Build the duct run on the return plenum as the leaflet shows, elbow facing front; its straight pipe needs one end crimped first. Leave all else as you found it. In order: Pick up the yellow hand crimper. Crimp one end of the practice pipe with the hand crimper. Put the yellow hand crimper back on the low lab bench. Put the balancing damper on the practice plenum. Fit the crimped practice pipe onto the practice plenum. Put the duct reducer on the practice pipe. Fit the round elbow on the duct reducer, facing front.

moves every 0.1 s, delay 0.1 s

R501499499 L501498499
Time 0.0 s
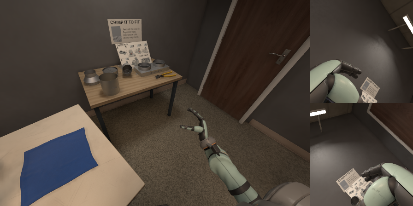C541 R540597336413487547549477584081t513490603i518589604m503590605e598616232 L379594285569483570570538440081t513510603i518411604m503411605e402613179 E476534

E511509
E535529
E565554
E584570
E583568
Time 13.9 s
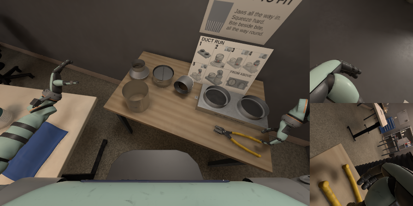C559 R640652289471595512460500408037t512515604i518564605m503564605e631571252 L413589340592482535540538417081t513510603i518411604m503411605e378594236 E500554

R494527503501498499500
R494523503
R495517501
R495513501500500500500
R495512501
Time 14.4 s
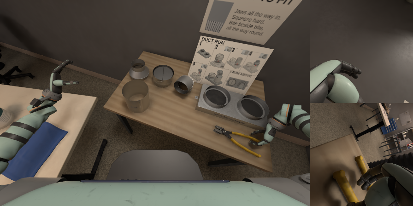C559 R637665291471595512462500407036t513515604i518564605m503564605e625581258 L413589340592482535540538416081t513510603i518411604m503411605e378594235 E500554

R497508500
R499503500
Rt500503500i500496500m500497500
Rt500505500i500495500m500495500
hold
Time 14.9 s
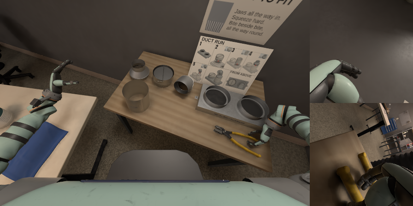C559 R636668291471595511462500407034t513516604i517563605m504563605e623584261 L413589340592482535540538417081t513510603i518411604m503411605e378594236 E500554

Rt500504500i500494500m500496500
Rt500504500m500496500
Rt500504500i501493499m500496500
Rt500504500i501492499m500496500
Rt500502500m500496500
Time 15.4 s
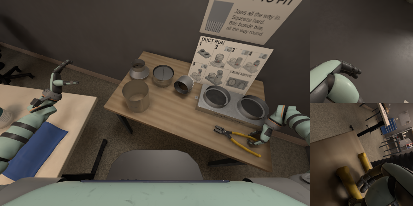C559 R636668291471595511462499407023t513522605i517560606m504556605e623584261 L413589341592482535540538417081t513510603i518411604m503411605e378594236 E500554

Rt500499500m500496500
Ri500495500m500495500
Ri500495500m500495500
Ri500495500m500495500
Ri500493500m500495500
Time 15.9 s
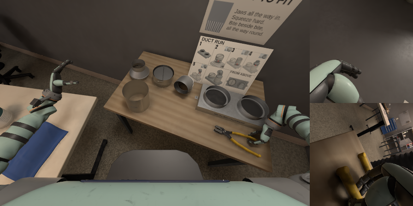C559 R636668292471595511462500407019t513522605i518556606m504549605e623584261 L413589341592482535540538417081t513510603i518411604m503411605e378594236 E500554

Ri500492499m500495500
Ri500491499m500495500
Ri500491499m500500499
Ri500493500
Ri500492500m500501500
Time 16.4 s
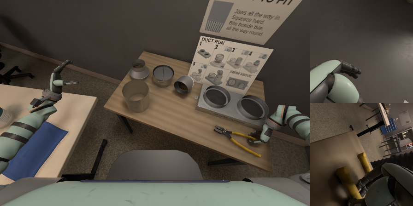C559 R636668291471595511462500407014t513521605i517549606m503545605e623584261 L413589341592482535540538417081t513510603i518411604m503411605e378594236 E500554

Rt501511498i500492497m500496499
Rt502525491i499483491m500491496
Rt504536483i498478486m501487493
Rt505537480i499477484m501487492
Rt505537480i500476485m502485492
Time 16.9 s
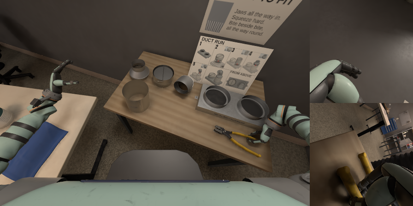C559 R636668292471595512462500407007t513525604i516544605m502545605e623584260 L413589340592482535540538417081t513510603i518411604m503411605e378594236 E500554

hold
Rt504536481
Ri498476486
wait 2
Lt501500500i500499500
Lt517490502i501494498m500497500
Lt542465496i502486493m500488497
Lt549440481i504474483m500473491
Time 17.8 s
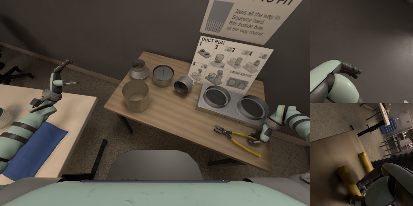C559 R636668292471595512462500407007t514525604i518544605m505545605e623584260 L413589340592482535540538417081t517509604i518410604m503410605e378594236 E500554

Lt529425465i504476482m500468484
Lt498433463m500475484
Li501493493
Lt485482490i500498497m500494494
Li499507505m500501501
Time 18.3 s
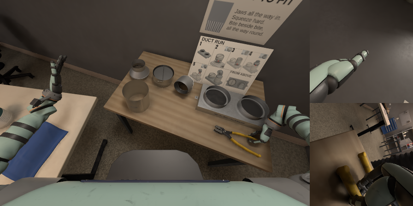C559 R636668292471595512462500407007t514525604i518544605m505545605e623584260 L413589340592482535540538416030t558421566i522382585m503374588e378594236 E500554

Ri498477487m500484491 Lt499500500i498526511m501518511
Lt502503502i498542507m501541513
Lt503504503i498539499m501550504
Lm500535497
Lt502501501m500516496
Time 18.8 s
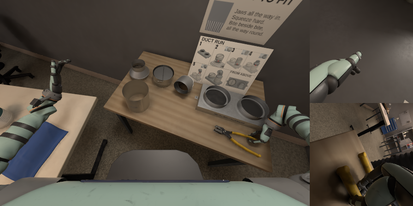C559 R636668292471595512462500407007t514525604i517544605m503544605e623584260 L413589340592482535540538417000t552418566i520422594m504411600e378594236 E500554

Lt501501500i500504497m500507497
hold
Lm500502498
hold
Re501493506
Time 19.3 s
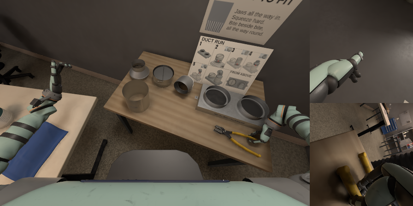C559 R636668292471595512462500407007t514525604i517544605m503544605e623584260 L413589340592482535540538417000t554420567i519432588m504429594e378594236 E500554

Re502489510
Re501490510
Re500491510
Re500491510
R499495497499501498500
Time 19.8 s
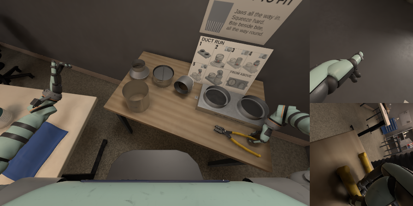C559 R636668292471595512462500407007t514525604i517544605m503544605e624579265 L413590341592482535540538417000t554420567i519432588m504429593e378594236 E500554

R494483492496505492500e516470490
R489472486493510488500t503537480m501483489
R484468483492513487500
R482469483492514489500
R481473483492514491500
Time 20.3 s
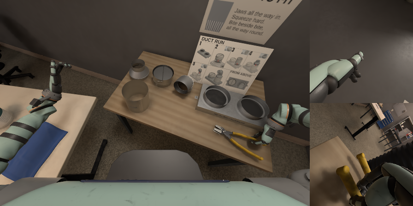C559 R632659287488599507451500413007t513525604i517545605m504545605e630563259 L413589340592482535540538417000t554420567i519432588m504429593e377593235 E500554

R479477484492515492500
R478480484493517493500
R478483484493518494500
R478484484492518495500
R477484486492517496500
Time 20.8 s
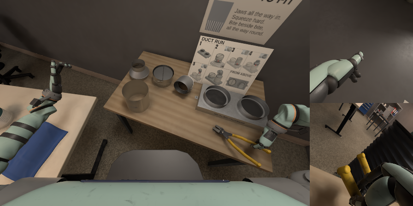C559 R622648278504600495428499431007t513526604i517545605m504545605e634551251 L413589340592482535540538416000t554420567i519432588m504429593e378593235 E500554

R477484488493517496500
R477485490492518496500
R477486492492518497500
R477486495492517497500
R477486497492517498500
